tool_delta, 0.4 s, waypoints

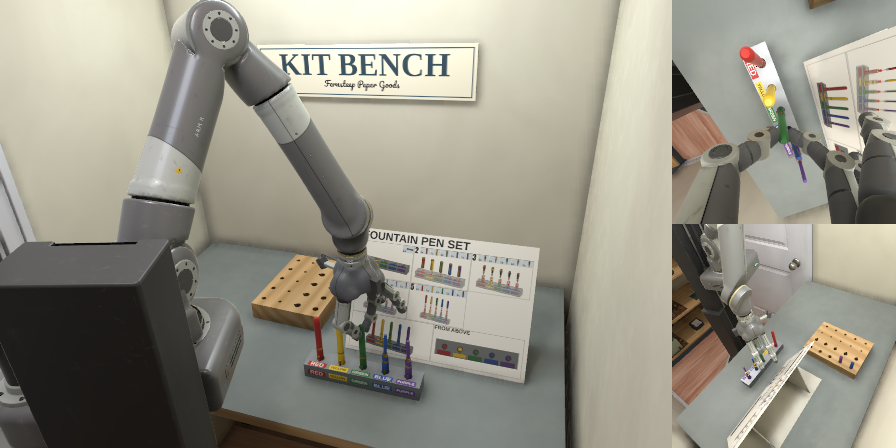R 8 724 921, 5 100 5, 70 -7 71, 7, tips 0 -17 175, 30 104 172, 0 13 178, -30 104 172. Base. Camera 875, -3 45 89, 100 6 0

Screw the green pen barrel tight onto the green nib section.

R499500501500492602493t500524489i500494503m500464480r500492504 B500500500
